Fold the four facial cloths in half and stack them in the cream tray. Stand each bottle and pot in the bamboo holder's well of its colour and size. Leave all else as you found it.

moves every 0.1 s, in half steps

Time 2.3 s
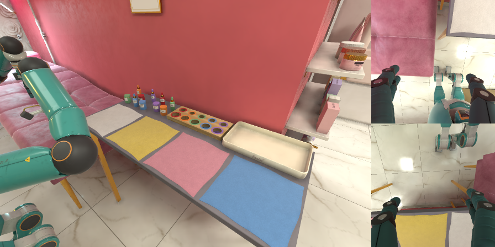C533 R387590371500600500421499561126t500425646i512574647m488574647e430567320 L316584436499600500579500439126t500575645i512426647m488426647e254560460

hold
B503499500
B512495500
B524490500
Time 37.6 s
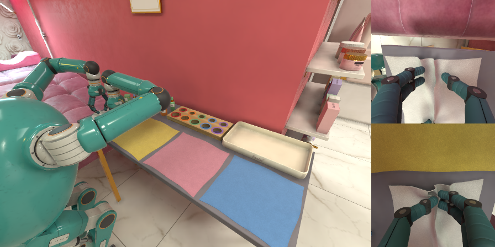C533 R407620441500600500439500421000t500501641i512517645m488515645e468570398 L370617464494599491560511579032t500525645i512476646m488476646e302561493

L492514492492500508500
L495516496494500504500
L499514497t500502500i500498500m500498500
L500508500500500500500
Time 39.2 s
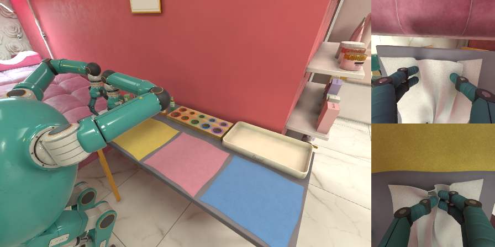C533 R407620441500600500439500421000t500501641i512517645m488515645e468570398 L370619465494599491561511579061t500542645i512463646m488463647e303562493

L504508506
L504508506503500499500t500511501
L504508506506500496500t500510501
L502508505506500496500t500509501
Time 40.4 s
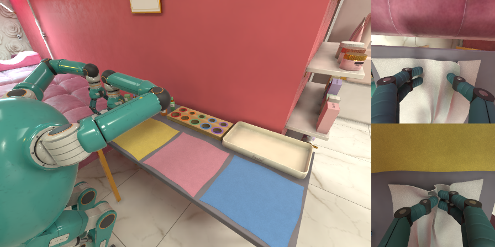C533 R407620441499600500439500421000t500501641i512517645m488515645e468570398 L371620466498600497561503579035t500529643i512477644m488477644e302562493

L498504495t500470491i500522495m500522494
L498502495t500480493i500519495m500519495
L497500497t500487496i500515497m500514497
L497500497t500492498i500511498m500511498
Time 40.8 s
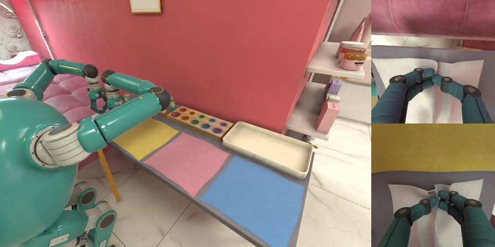C533 R407620441500600500439500421000t500501641i512517645m488515645e468570398 L370620465498600497561503579000t500507637i512495641m488495640e301562493

L497500497497500501500t500491498i500511498m500511498
L498500495t500489496i500512496m500511496
L496500494t500487494i500513495m500512495
L496502494t500486493i500514494m500513494
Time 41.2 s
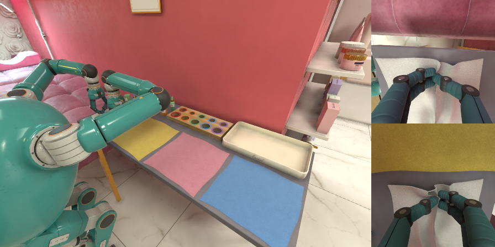C533 R407620441500600500439500421000t500501641i512517645m488515645e468570398 L370620464498600496561504579000t500507640i512497642m488498642e301562493

L495502496
L495502496t500485492m500513494
L496502494t500484492i500514493
L498502495499500502500
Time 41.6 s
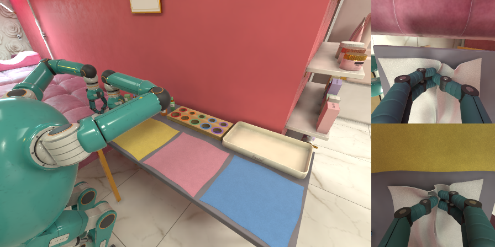C533 R407620441500600500439500421000t500501641i512517645m488515645e468570398 L369620463498600496561504579000t500507640i512498643m488500642e301562493

L496502494t500484492m500512494
L495502496497500501500t500483491i500515492
L495502496497500501500m500513494
L495504496i500516492m500513493
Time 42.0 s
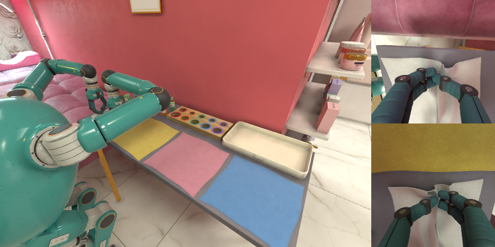C533 R407620441500600500439500421000t500501641i512517645m488515645e468570398 L368620462497600495561505579000t500507641i512498644m488501643e300562493

L496504494497500503500t500483491
L496504494t500482490
L494504493i500516491m500513493
L494504493497500503500
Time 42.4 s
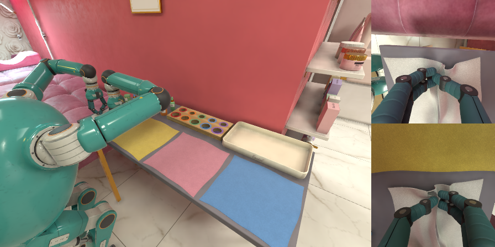C533 R407620441500600500439500421000t500501641i512517645m488515645e468570398 L368620461497600494561507579000t500507641i512498644m488501643e300562493

L494504493i500517491
Lm500513492
L493506495
L494506493498500504500t500481490m500514492
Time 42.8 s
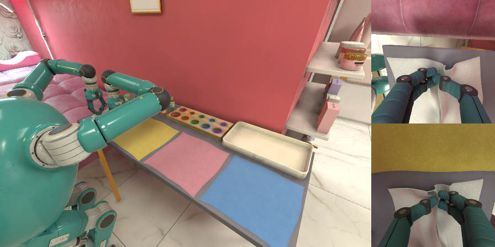C533 R407620441500600500439500421000t500501641i512517645m488515645e468570398 L367620460496600493560508579000t500507641i512499644m488501643e300562493

L494506493
L493506495
Li500517490
hold
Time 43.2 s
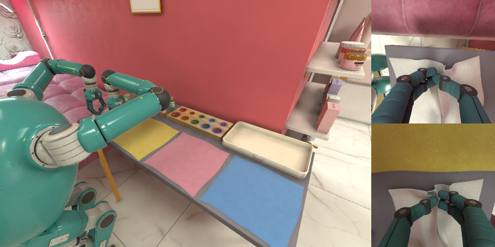C533 R407620441499600500439500421000t500501641i512517645m488515645e468570398 L366620460495600493560509579000t500506641i512499645m488501643e300562493

hold
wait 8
L496502498500500500500
L498498499e499492497
L500492500503500499500t500481489
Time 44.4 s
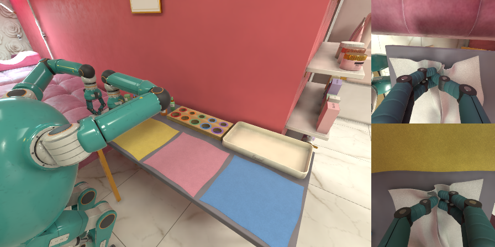C533 R407620441499600500439500421000t500501641i512517645m488515645e468570398 L366619459496600493560508579000t500505641i512499645m488503643e300561493

L501486503503500497500i500518490m500512493
L501482503504500495500t500483490
L503480503506500496500
L503480503505500498500m500512493
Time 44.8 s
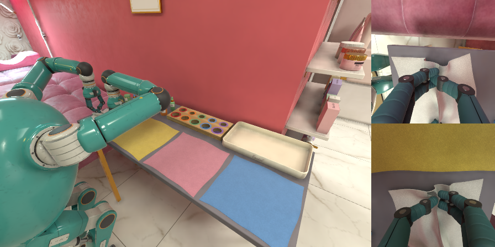C533 R407620441500600500439500421000t500501641i512517645m488515645e468570398 L367616460498600497560504580000t500502640i512503643m488505642e299560492

L503482503503500497500i500514492
L503486503503500497500
L501490503t500484491
Lm500513493
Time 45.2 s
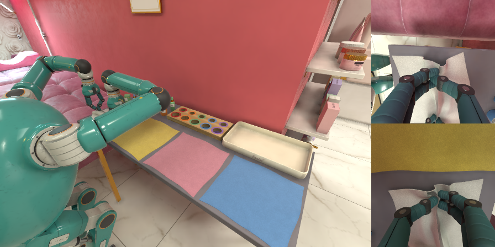C533 R407620441500600500439500421000t500501641i512517645m488515645e468570398 L367613461500600499561501580000t500502640i512504643m488505642e299558492

Lt500484490
L500500500i500515491
Lt500483489m500514492
hold
R500498500 L499496502
R500492500 L501492503i500515491
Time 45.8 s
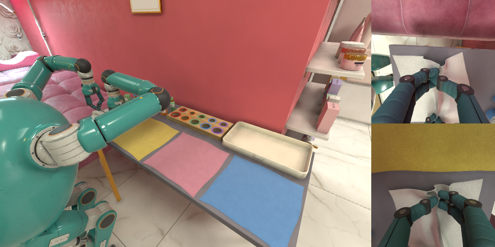C533 R407620441499600500439500421000t500501641i512517645m488515645e468570398 L367612461500600499561501579000t500502641i512504643m488505643e299558492

R500482500 L501488503501500498500
R500474500m500483493 L500484504m500514492
R500470500 L500482504
R501468498i500481493 L502480505
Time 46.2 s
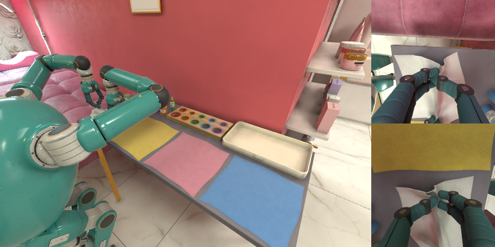C533 R407614441500600500439500421000t500501641i512517645m488515644e467567398 L368608462500600499561500579000t500502641i512504644m488505643e299557491

R501468498501502498500 L504480506
R498468499 L502480505
R498468499t500519488 L502480505
R501470498 L502480505
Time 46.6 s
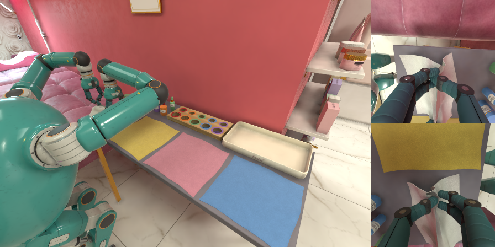C533 R406607440500600501439501421000t500501641i512517645m488515645e466564398 L368604463501600499561500579000t500502641i512504644m488505643e299556491

R501470498 L503482503
R500472500 L503484503
R498478499 L502486505
R498486499m500482493 L500490504
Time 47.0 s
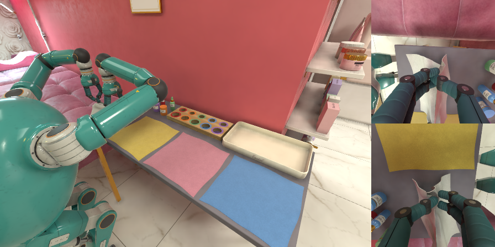C533 R406602440500600501439501421000t500501641i512517645m488515645e466561398 L369601464500600499561500579000t500502641i512504644m488505643e300555491

Ri500480492
hold
L500500500
Rt500520487
hold
R502494501503500499500 L500496500503502499500
R502488501503500497500e500486496 L501488503505502498500
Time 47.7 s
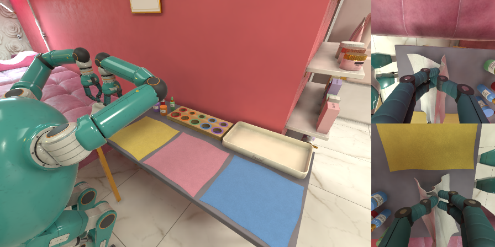C533 R406601440500600501439501421000t500501642i512517645m488515645e466560398 L369600464501600499561500579000t500502641i512504644m488505643e300555491

R502480501506500496500e497472492 L501480503506500496500
R502476501507500494500e496464489 L501476503507500494500
R502472501508500492500e492456488 L503472503508500492500
R502470501510500493500e492460488 L502468505510500493500
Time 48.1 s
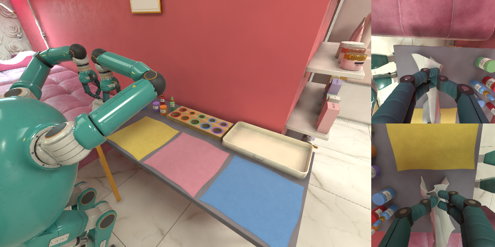C533 R407597441504600506439507421000t500501642i512517645m488515645e464553396 L369596464504600504561494579000t500502641i512504644m488505643e299552490

R504468502510500493500 L502468505510500493500
R503468503510500493500 L503468503510500493500
R503470503510500493500 L503470503510500493500
R503470503510500493500 L503470503510500493500e497482492
